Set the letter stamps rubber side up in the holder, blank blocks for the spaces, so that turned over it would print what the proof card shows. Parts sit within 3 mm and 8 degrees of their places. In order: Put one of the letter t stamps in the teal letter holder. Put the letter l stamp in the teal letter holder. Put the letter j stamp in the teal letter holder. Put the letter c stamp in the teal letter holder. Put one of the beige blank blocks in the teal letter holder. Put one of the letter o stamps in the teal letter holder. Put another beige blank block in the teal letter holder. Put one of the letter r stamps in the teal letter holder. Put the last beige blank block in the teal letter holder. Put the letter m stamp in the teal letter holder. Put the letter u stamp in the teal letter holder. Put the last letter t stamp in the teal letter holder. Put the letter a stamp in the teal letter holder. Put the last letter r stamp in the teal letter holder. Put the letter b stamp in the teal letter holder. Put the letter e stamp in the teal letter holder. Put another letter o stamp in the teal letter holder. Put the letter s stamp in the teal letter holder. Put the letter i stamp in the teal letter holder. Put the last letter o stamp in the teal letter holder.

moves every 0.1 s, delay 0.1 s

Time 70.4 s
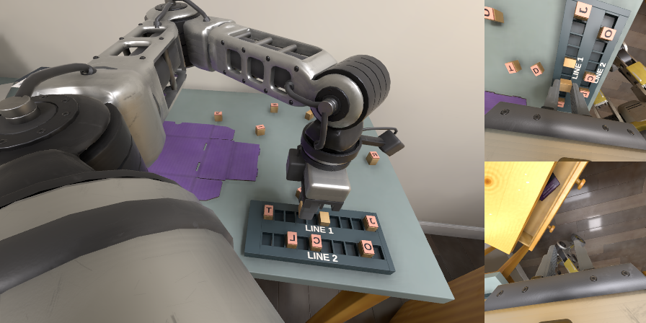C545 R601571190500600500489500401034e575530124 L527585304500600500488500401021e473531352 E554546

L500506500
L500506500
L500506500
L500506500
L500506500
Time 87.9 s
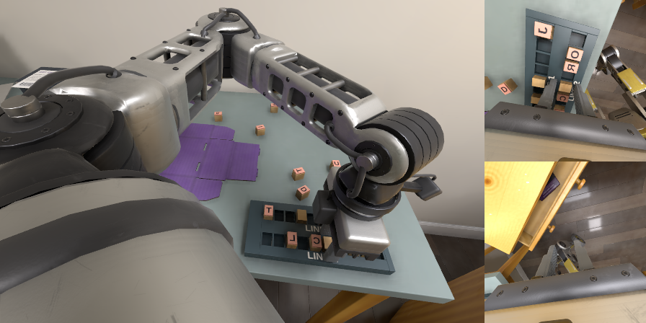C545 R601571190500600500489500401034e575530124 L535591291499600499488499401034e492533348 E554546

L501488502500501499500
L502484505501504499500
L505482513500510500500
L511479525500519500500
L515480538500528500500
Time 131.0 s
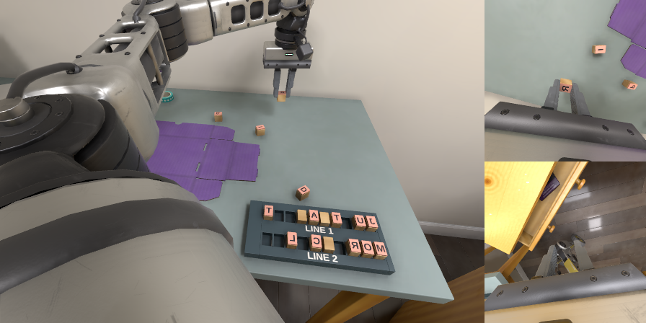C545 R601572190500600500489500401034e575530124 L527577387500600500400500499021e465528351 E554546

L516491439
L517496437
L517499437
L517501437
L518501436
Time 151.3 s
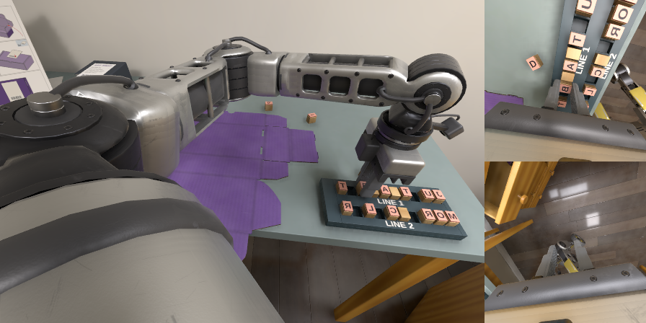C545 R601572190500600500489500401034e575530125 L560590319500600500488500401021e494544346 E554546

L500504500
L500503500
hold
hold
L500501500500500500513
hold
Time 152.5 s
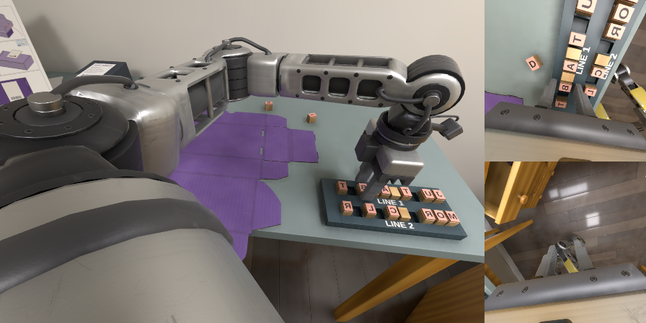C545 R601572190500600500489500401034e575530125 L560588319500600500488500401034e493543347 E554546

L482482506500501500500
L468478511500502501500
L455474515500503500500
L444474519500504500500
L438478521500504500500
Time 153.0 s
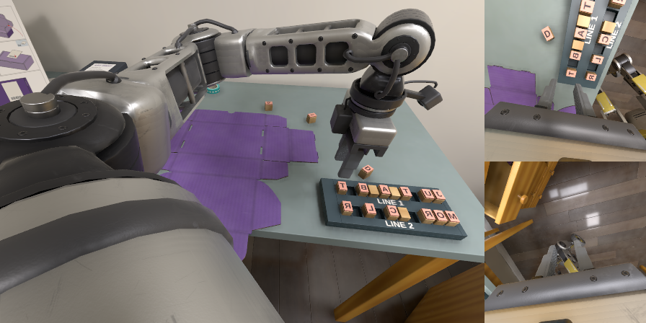C545 R601572190500600500489500401034e575530125 L541576326501600500484501401034e475537351 E554546

L435485522500504501500
L435492522499504501500
L435498522499504501500
L435500522500504501500
L435500522500505501500
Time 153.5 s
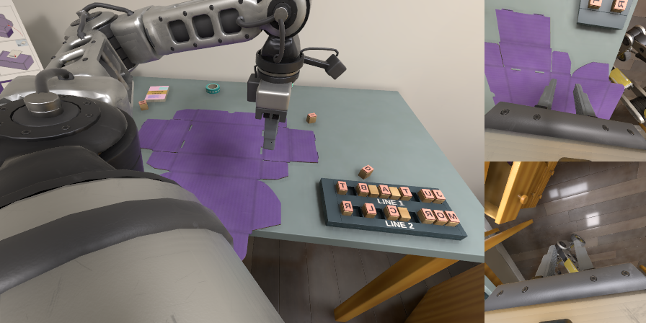C545 R601572190500600500489500401034e575530124 L506572337500600500477500403034e436531343 E554546

L436500522500505500500
L436500522500504500500e442485450
L435500522500504501500e452491449
L435500523500504501500
L435500522500504500500
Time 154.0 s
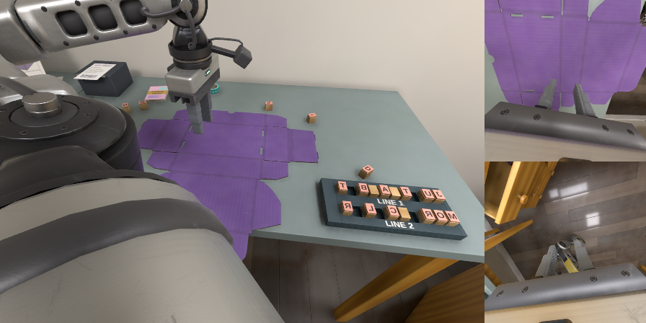C545 R601572190500600500489500401034e575530124 L472572348500600500469500405034e407524317 E554546

L435500522500504500500
L436500522501504501500e484499465
L436500522501505501500e489501472
L436500522500505501500e493501480
L436501522500504501500e496500487
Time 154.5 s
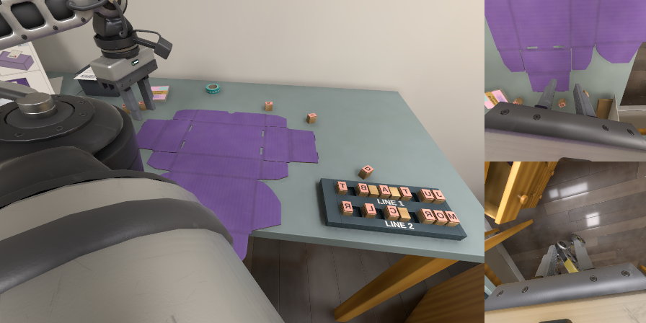C545 R601572190500600500489500401034e575530125 L437572360500600500462500408034e399523299 E554546

L436504522500504500500e497502491
L436510523500505500500e499504498
L436516523501505501500
L438522523501504501500
L442525521500504501500
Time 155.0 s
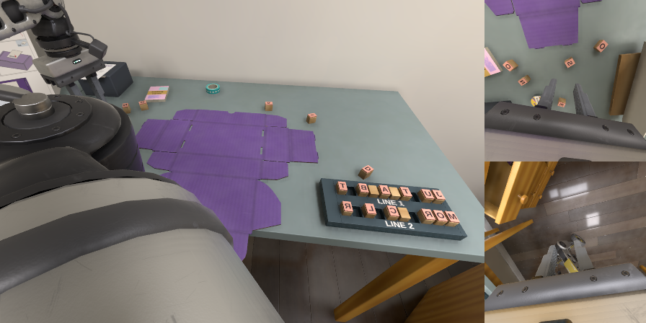C545 R601572190500600500489500401034e575530125 L403578371501600500455500410034e398525299 E554546

L452525518500504501500
L464521514501503501500
L479513510
L491507506
hold
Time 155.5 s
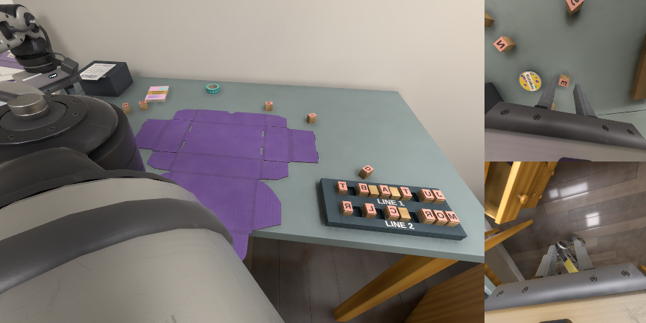C545 R601572190500600500489500401034e575530124 L386587376500600500452500412034e401528305 E554546

hold
hold
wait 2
L500500500
hold
L501500501e500505501
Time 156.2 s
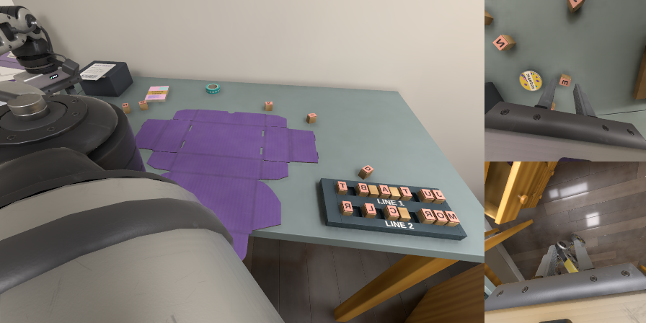C545 R601572190500600500489500401034e575530124 L386588377500600500452500412034e401528306 E554546

Le500505502
hold
hold
L500506500500503500500
L500512500500505500500
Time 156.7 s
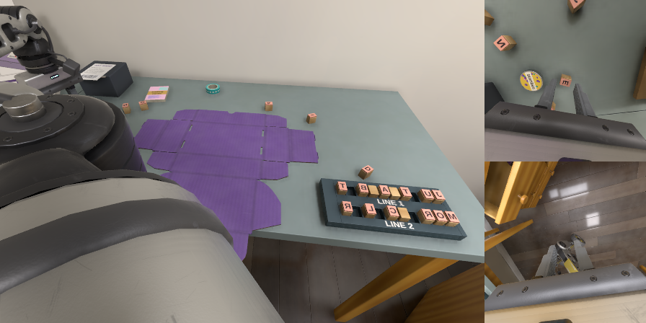C545 R601572190500600500489500401034e575530125 L386588377500600500451500413034e401530306 E554546

L501514500
L501513500
L500508500
L500504500500500500466
hold
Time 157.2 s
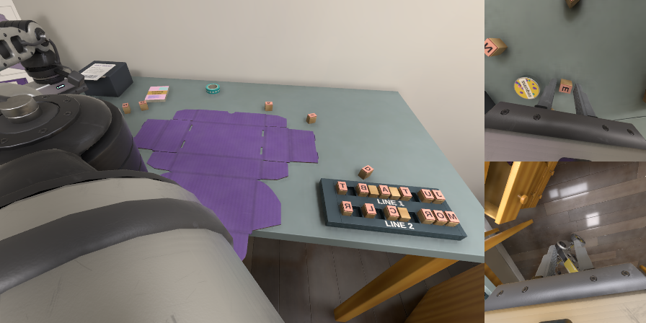C545 R601572190500600500489500401034e575530124 L386594377500600500448500415034e401531306 E554546

hold
hold
L500499500
L500490500
L500481500
L501478499
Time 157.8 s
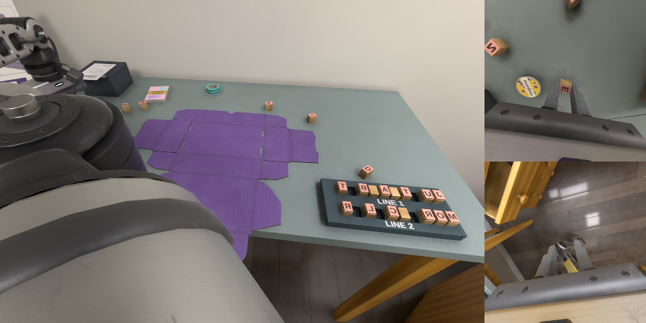C545 R601572190500600500489500401034e575530124 L386590377500600500448500415021e401530306 E554546

L505480498
L516480494500499500500
L528478489500498500500
L542474483499497500500e494494481
L553472479499496499500
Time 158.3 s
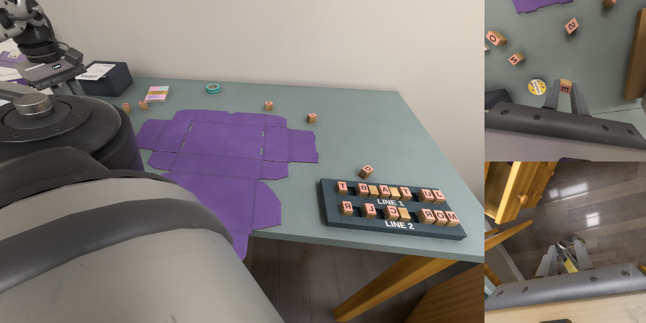C545 R601572190500600500489500401034e575530125 L398578373499600500450500413021e399525300 E554546

L560475477500496499500
L563480476500496500500
L564488475499496499500e500499499
L565495475499496499500
L565499476499496499500
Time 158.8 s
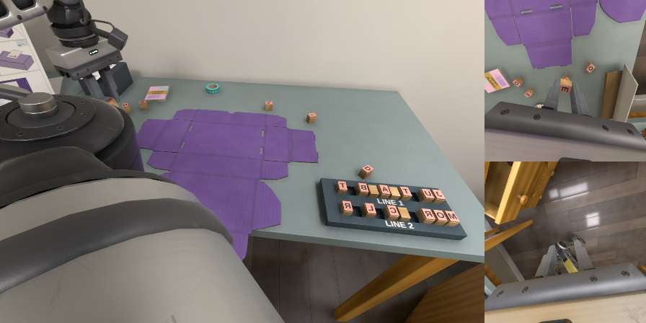C545 R601572190500600500489500401034e575530125 L427569361499600500456500410021e398522296 E554546

L565500476500496499500
L565500476500496499500e508501524
L565500476499496499500e513502533
L565501476499496499500e518503540
L565501476500495499500e525504546
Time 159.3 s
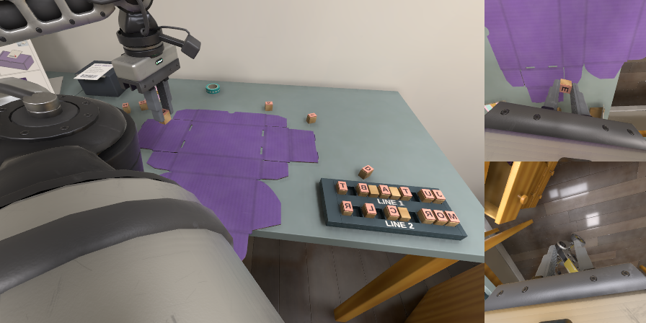C545 R601571190500600500489500401034e575530125 L465568347499600500463500407021e404522311 E554546

L564500476500495499500e533507551
L564500475499496499500e545514556
L565500475499496499500
L565500476500496500500
L564501476500496500500
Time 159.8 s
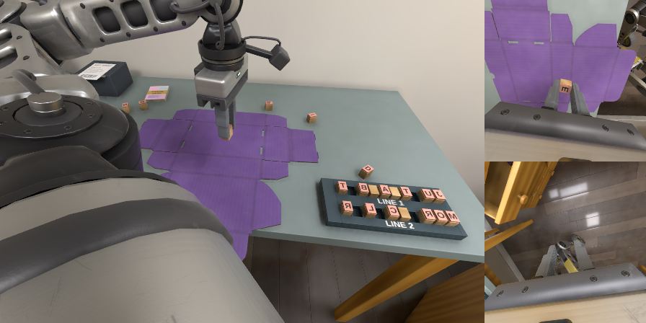C545 R601572190500600500489500401034e575530124 L496568336500600500470500405021e422527334 E554546

L564500476500496499500
L564500475500495499500
L564500475500495499500e578501514
L564501475500496500500e573489506
L564502475500496499500e569483499
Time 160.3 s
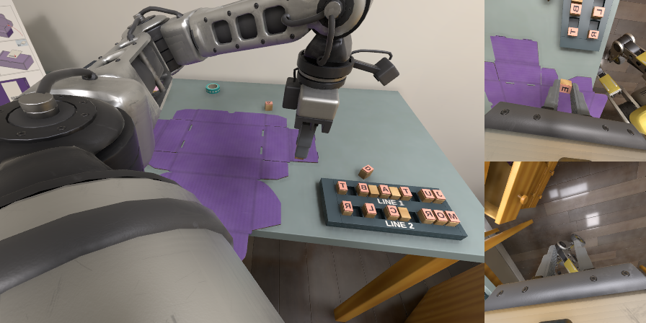C545 R601571190500600500489500401034e575530125 L533569322499600500479500402021e470533352 E554546

L564507475500496499500e566488492
L564513476500496499500e562496487
L563521477500496499500e560505480
L560525477500496499500e555509476
L551525480500497499500e545509476
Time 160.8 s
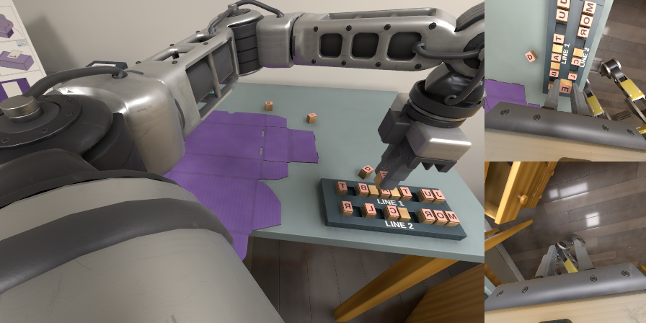C545 R601572190500600500489500401034e575530124 L566577310499600500486500401021e504532343 E554546

L540522485500498499500
L525516492
L513510497
L505504499
hold
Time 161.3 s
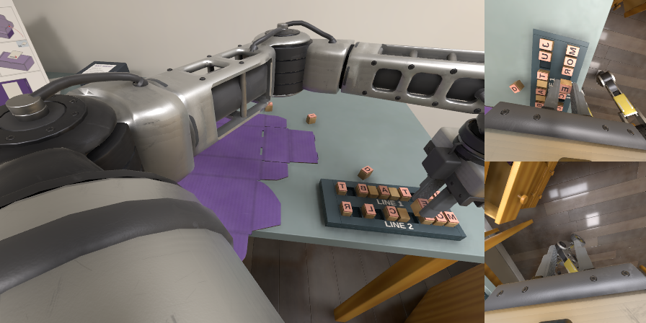C545 R601572190500600500489500401034e575530124 L578584305500600500488500401021e514535337 E554546

hold
L500500501500499500500
hold
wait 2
L500502500
L501505501
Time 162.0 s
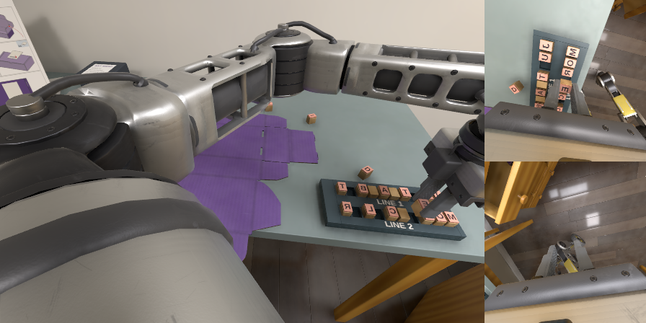C545 R601572190500600500489500401034e575530124 L578584305500600500489500401021e514535337 E554546

L501506501500499500500
L500506500
L500506499
L500506500
L500506500
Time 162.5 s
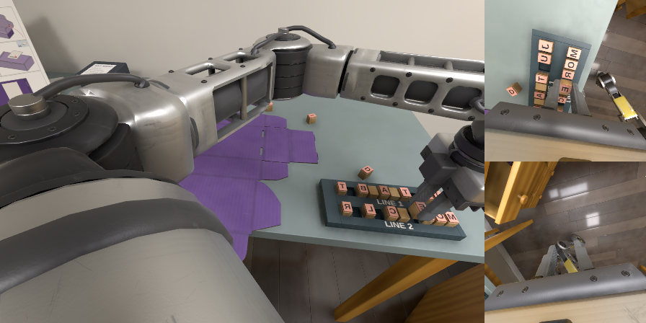C545 R601572190500600500489500401034e575530124 L579587305500600500490500401021e514537336 E554546

L500506500
L500506500
L500505500
L500505500
L500507501
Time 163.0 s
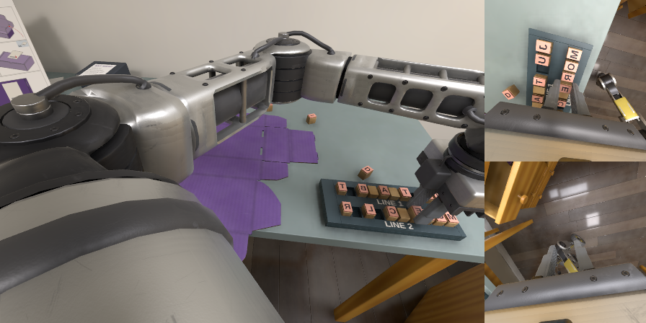C545 R602572190500600500489500401034e575530124 L579590305500600500489500401021e514538336 E554546

L500505501
hold
hold
L500500501500500500513
hold
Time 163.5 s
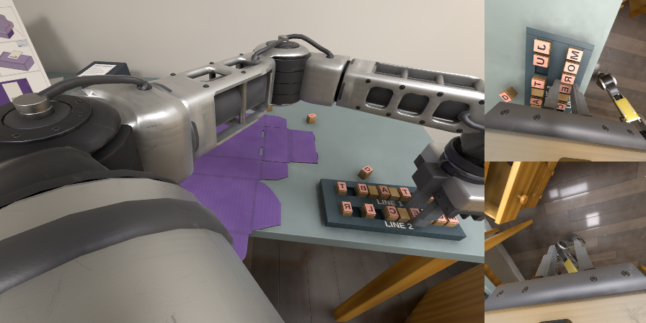C545 R601572190500600500489500401034e575530124 L579592305500600500489500401026e514539337 E554546

hold
L500495499
L500488499
L496483502500498500500
L490482506500496500500
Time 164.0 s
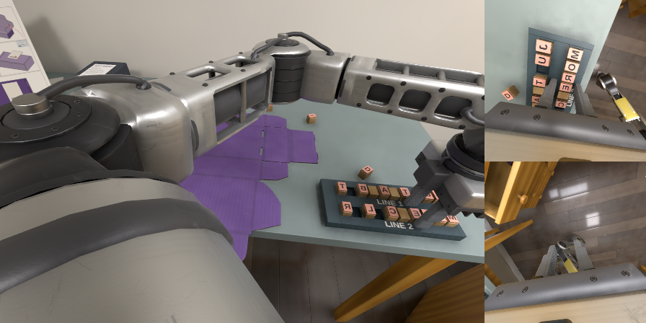C545 R601572190500600500489500401034e575530124 L579589305500600500490500401034e513537337 E554546

L478478515500491500500
L466473522500486500500
L454472530500481500500
L447475534500478500500
L443483536500477501500
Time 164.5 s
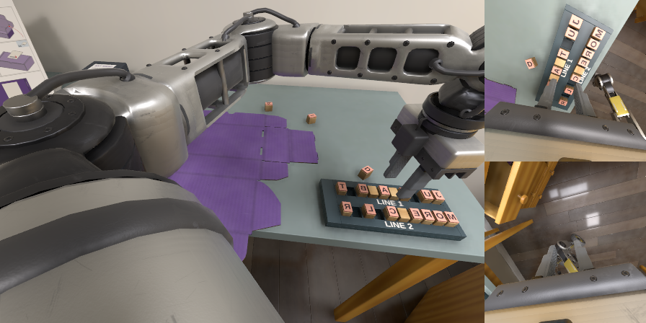C545 R601572190500600500489500401034e575530124 L562576316501600500514500401034e494532348 E554546

L443491537500477501500
L443497537500476501500
L442500537499476501500
L442500537500476500500
L442501537500476500500
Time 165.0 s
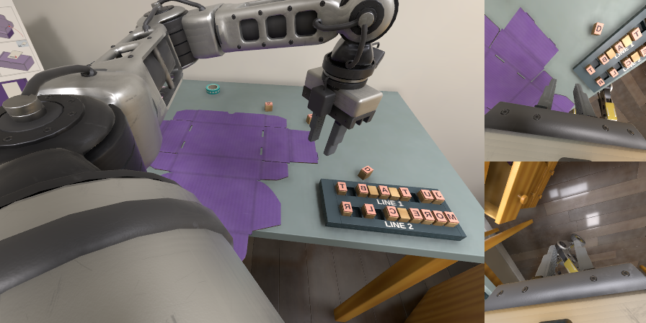C545 R601572190500600500489500401034e575530124 L534572333500600500551500414034e466532351 E554546

L443500537500476501500
L443500537500477501500
L443500537500477501500
L443500537500476501500
L443500537500476500500e460498475
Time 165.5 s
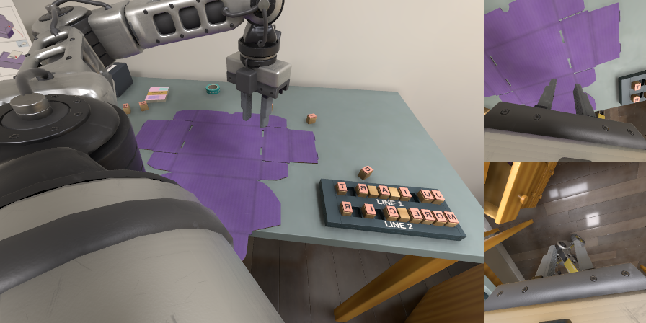C545 R601572190500600500489500401034e575530124 L500572355500600500585500447034e428530339 E554546

L443500536500477500500e466500475
L443500536500477500500e473500477
L443500537501477501500e479500481
L443501537501476501500
L444501537500476501500
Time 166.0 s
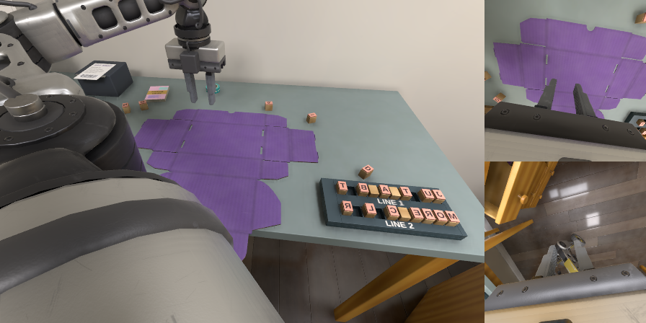C545 R602572190500600500489500401034e575530124 L470572374500600500599500488034e415529327 E554546

L443505537500477501500
L443510537501477500500
L444518536501477500500
L445524536500477501500e506503507
L452527532500480501500e510506511
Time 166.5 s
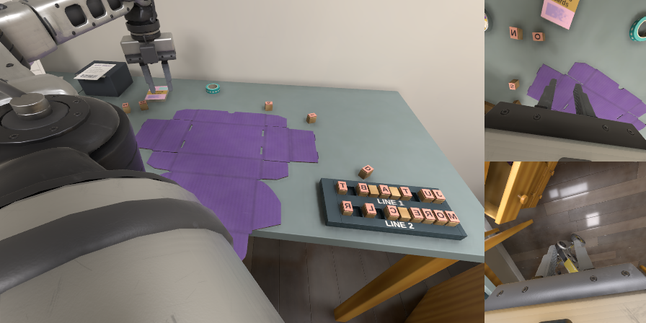C545 R601572190500600500489500401034e575530125 L442576391501600500596499527034e413528326 E554546

L462525527501484501500
L475519518501489501500
L488512510501494501500
L496506505
hold
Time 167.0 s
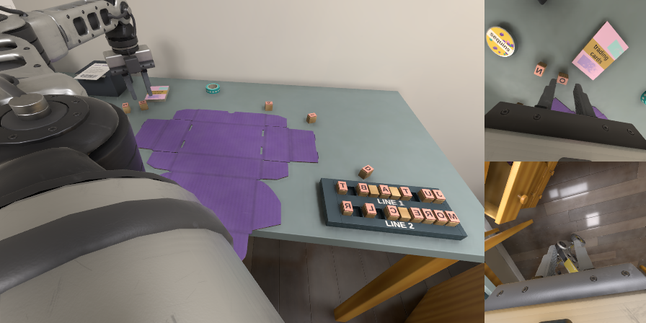C545 R601572190500600500489500401034e575530124 L423587403500600500586500552034e418530331 E554546

hold
hold
hold
L498501497500506500500
L496503495500511499500
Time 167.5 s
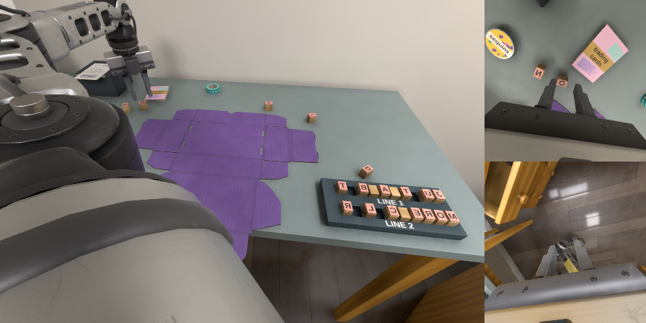C545 R601572190500600500489500401034e575530125 L423587403500600500586500552034e418530331 E554546

L497506496500509499500
L499510499
L501512500
L500512500
L500508500
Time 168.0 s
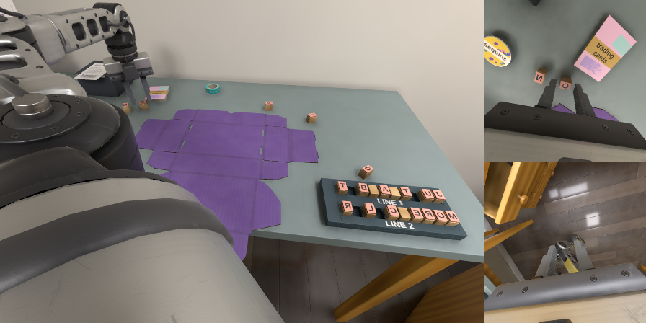C545 R601572190500600500489500401034e575530124 L422592402500600500591500542034e417530330 E554546

L500504500500500501466
hold
L500500500500500500500
hold
L500498500
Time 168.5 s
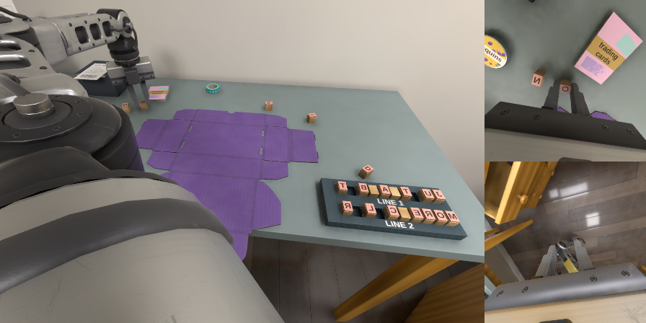C545 R601572190500600500489500401034e575530125 L422594402500600500591500542021e417530330 E554546

L500490500
L500481500
L501479499500501500500
L505480497500502500500
L514479490500506500500
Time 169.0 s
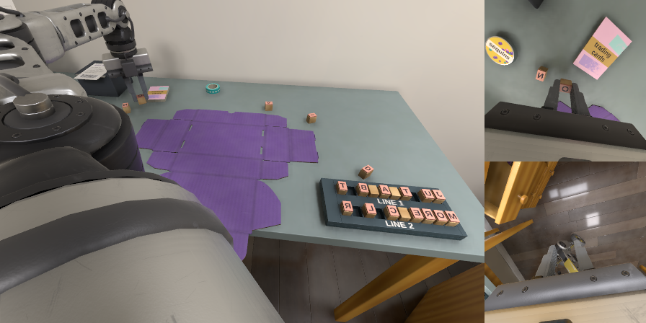C545 R601572190500600500489500401034e575530125 L423586401500600500591500541021e416529329 E554546

L524475482500511500500
L537472473500517500500e488499487
L547471466499522500500e490501488
L552475462499524500500e493503492
L554482460499525499500
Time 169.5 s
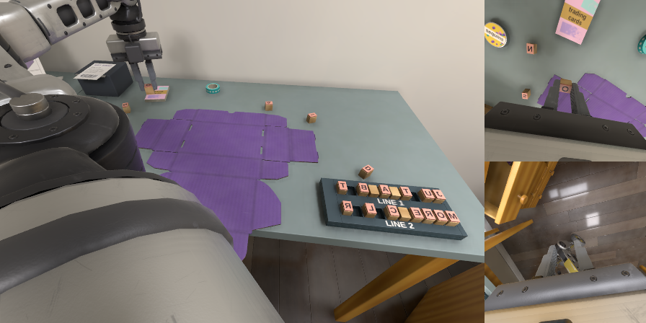C545 R601572190500600500489500401034e575530125 L441572389499600501599501514021e411529323 E554546

L556490460499526499500
L556496459499526500500
L557500459499526500500
L556501460499526499500
L557501460499526499500
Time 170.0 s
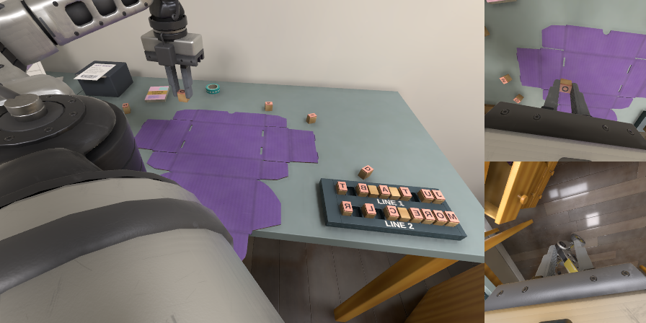C545 R601572190500600500489500401034e575530125 L470569368499600501594501467021e414528327 E554546

L557501459499526499500
L557501459499526499500
L556500460499526500500
L556500460499526500500
L555501460499526500500
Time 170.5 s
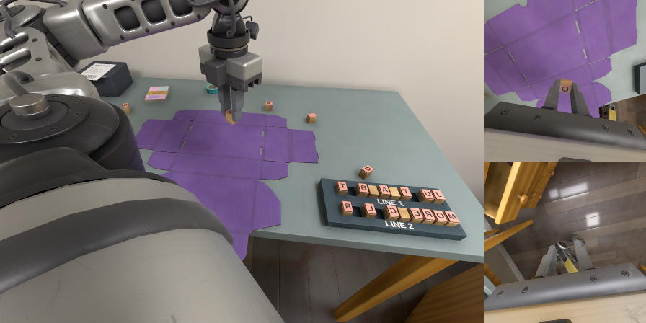C545 R601572190500600500489500401034e575530124 L500569347499600501569501427021e433530342 E554546

Re500501500 L555500460499525499500e560501525
L555501460499525499500e564499519
L555505460500526499500e568501515
L555511460500526500500e570504508
L554519461500525500500e569506500
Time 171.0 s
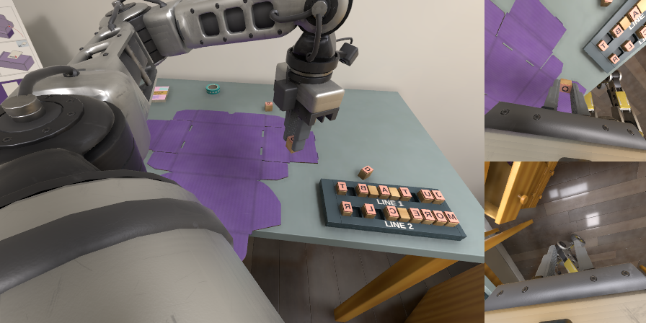C545 R601572190500600500489500401034e575531125 L526570328500600500532500405021e460531351 E554546

L552525463500524499500
L544527468499520499500
L534524475499515499500
L521517485500510499500
L510510493500505499500
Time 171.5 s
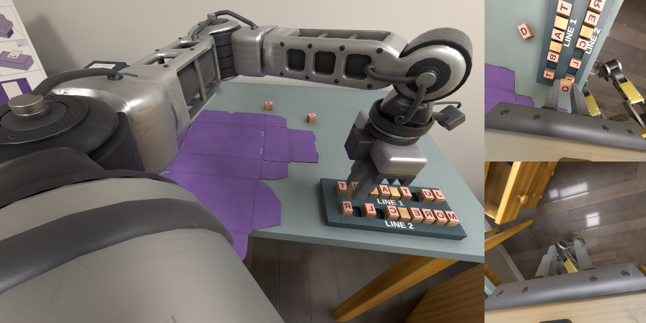C545 R601572190500600500489500401034e575531125 L552582309499600500491500400021e493536348 E554546

L503504498
L501501500
hold
hold
hold
L500502500
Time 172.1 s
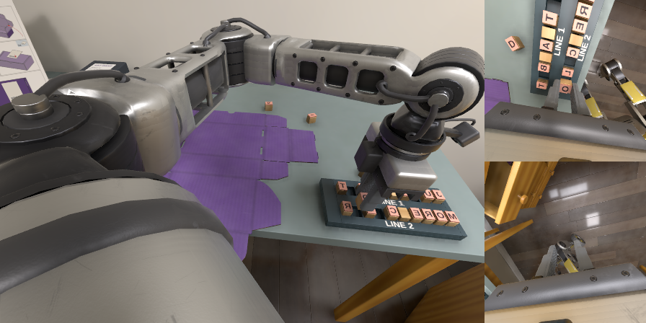C545 R601572190500600500489500401034e575531125 L554584308500600500489500401021e494537347 E554546

L500505500500501500500
L499506500
L499506500
L500506500
L500506500
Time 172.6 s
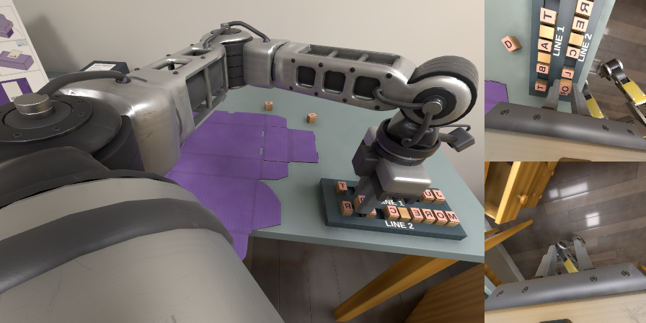C545 R601572190500600500489500401034e575531125 L554586308500600500488500401021e493538347 E554546

L500506500
L500506500
L500506500
L500505500
L500505500
